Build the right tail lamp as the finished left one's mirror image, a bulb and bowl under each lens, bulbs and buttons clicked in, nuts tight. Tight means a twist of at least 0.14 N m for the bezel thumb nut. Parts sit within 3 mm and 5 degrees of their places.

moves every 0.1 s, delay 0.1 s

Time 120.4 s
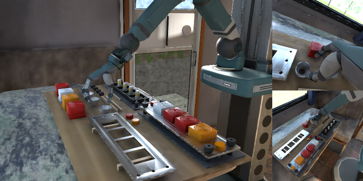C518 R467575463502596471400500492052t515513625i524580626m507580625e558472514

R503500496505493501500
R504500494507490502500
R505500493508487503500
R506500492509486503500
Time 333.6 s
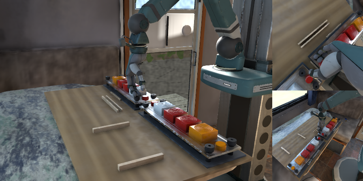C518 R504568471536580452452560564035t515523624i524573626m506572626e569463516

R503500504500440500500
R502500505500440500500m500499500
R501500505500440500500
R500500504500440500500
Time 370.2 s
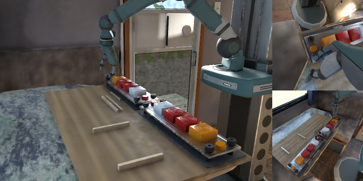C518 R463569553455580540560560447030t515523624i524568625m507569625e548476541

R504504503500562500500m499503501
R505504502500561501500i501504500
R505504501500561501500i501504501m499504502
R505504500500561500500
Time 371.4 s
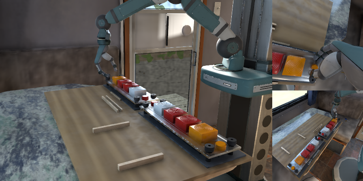C518 R471570549559580491421560512030t516523624i524569625m506569625e546478545

R498504495500560499500
R497504496499561499500
R496504497500561499500m501506502
R496504498500561499500m501507502
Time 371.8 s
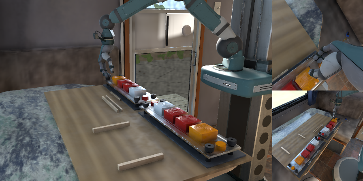C518 R469570545532580449457560567031t516523624i524569625m506569625e549475545

R495505498500561499500i501507501
R495505500500561499500
R495505501500561500500
R495505502500561500500
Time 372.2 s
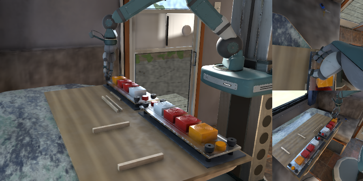C518 R465569545483580442523560577031t516523624i524570625m506570625e551473544

R495505503500561500500
R496505504500561499500
R497504504500557499500
R499499503500537500500
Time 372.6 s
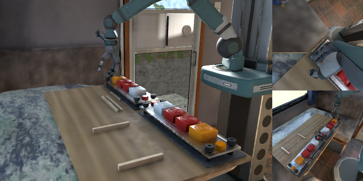C518 R462569547445580475573560533032t516523624i524570625m506570625e551473542

R500495501500511500500i500507501
R501495499500479500500i500505501
R502497497500455500500i500501501m500500501
R503499496500443500500i500495500m500496499
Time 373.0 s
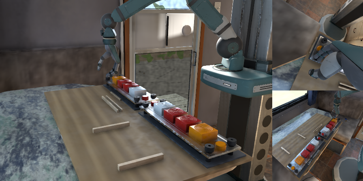C518 R462568548442580487578560518038t516524624i524577626m507576627e551472542

R503500496500440500500i500494499m500495498
R503500497500440500500
R504500498500440500500
R505500499500439500500i500499500
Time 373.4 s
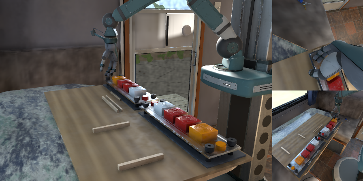C518 R464568545470580448540560569033t515523624i524571626m507572625e552472543

R505501499500439501500
R505500500500439501500
R505500501500440500500
R504500503500440500500
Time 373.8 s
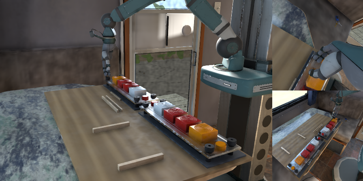C518 R467568545514580441482560578033t515523624i524570626m507571625e550474545

R503500504500440500500
R502500504500440500500
R502501504500440500500
R501500505500440500500
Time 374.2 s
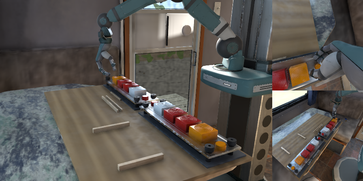C518 R470568548556580478426560530032t515523624i524570626m507571625e547477545

R500500505500440500500
R499500504500440500500
R498500504500439500500
R497500504500439500500
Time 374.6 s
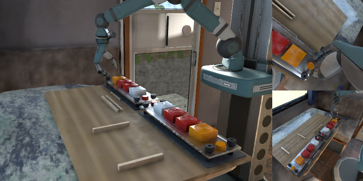C518 R471568551556580521425560472032t515523624i524570626m507571625e545479544

R496500503500440500500
R496500502500440500500
R496499501500440500500
R495499500500440500500
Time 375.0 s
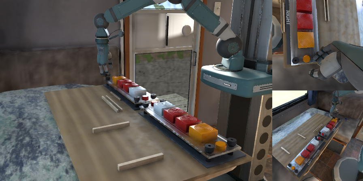C518 R467568554514580558481560422032t515523624i524570626m507571625e545478542

R495500499500440500500
R496500498500440500500
R496500497500440500500
R497500496500439499500
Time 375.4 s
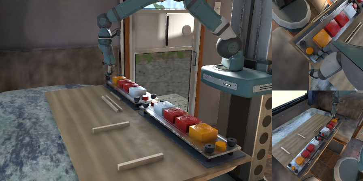C518 R464568553465580549546560435032t515523624i524570626m507571625e548475541

R497500496500443500500
R499500498500463500500
R500500499
R499500500500498500500
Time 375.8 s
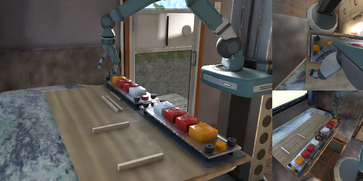C518 R462568551442580515577560480032t515523624i524570626m507571625e550473541

hold
R500501500
R500505500
R499509500500504500500
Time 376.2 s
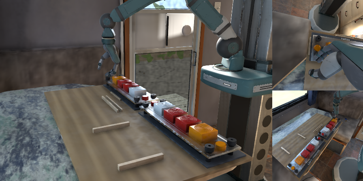C518 R462568550441580512578560484032t515523624i524570626m507571625e550473541

R500508502500524500500
R501505504500545500500i500501500m500500501
R502504505500558500500i500502500
R503504504500561500500i500503500m499502501
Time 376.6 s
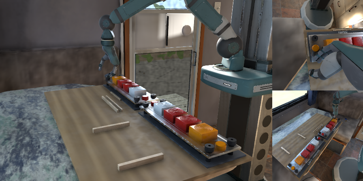C518 R462570552448580530570560461030t515523624i524568625m507569624e549475541

R503504504500561500500i500504500
R504504503500561500500m499503501
R504503502500561500500m500504502
R505504501500561500500i501504501
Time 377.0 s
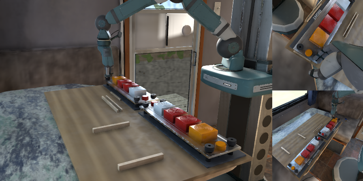C518 R465570554488580559516560422030t516523624i523569625m506568624e546478541

R505504500500561500500i501504501m500505502
R505504499500561500500
R504504498500561500500i501505502
R504504497500561500500m500505502
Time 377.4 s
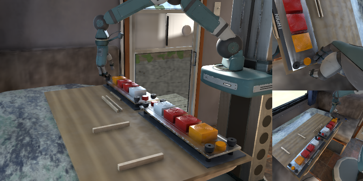C518 R469570553537580548451560437030t516523624i524569625m506569625e544480543

R503504496500561500500m500506501
R502504495500561499500i501506501m500506502
R501504495500561499500i501507501
R500504495500561499500m500506502
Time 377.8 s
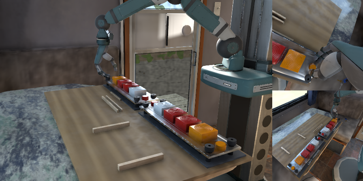C518 R471570550560580504420560495030t516523624i523568626m506569625e545479545

R499504495500561500500i501508501
R498505495500561500500
R497505496500561499500m500507501
R496505496499561499500
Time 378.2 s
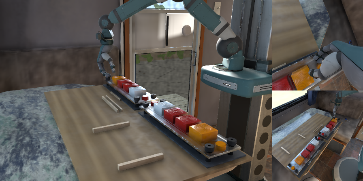C518 R470570546541580457443560557031t516523624i523569626m506569625e548476545

R495505497500561499500i502508500
R495504498500561499500m501507502
R494505500500561499500i502508500
R495505501500561500500
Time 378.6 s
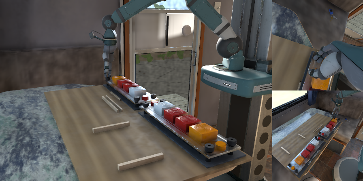C518 R466570545495580440506560580032t516523624i524570625m506570625e550473544

R495505502500561500500i501507501
R495505503500561500500m501506503
R496505504500561499500i501506502
R497504504500557499500
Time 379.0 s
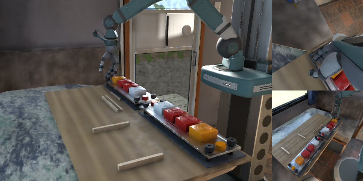C518 R462570547451580464564560548032t516524624i524571625m506571625e551472542

R499500503500537500500
R500495501500511500500i500506501
R501496499500480500500m500504501
R502498497500455500500i500501500m500500499
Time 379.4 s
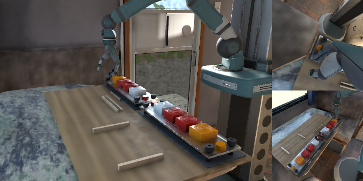C518 R461569549441580493579560510036t516524624i525574626m507574627e551473541

R503499496500443501500i499496499m499496498
R503500496500440500500i499494499m499495498
R503500497500440500500
R504500498500440500500
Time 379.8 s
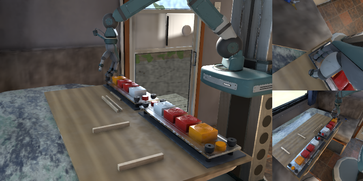C518 R463568546460580455554560559034t515523624i524573626m506572626e552472543

R505500499500440500500
R505500499500440500500
R504500501500439500500
R504500502500439501500
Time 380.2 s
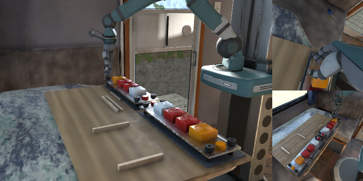C518 R467568545507580440491560579032t515523624i524571625m506571625e550474544

R505501503500440500500
R504500503500440500500
R502500504500440500500
R502500504500440500500
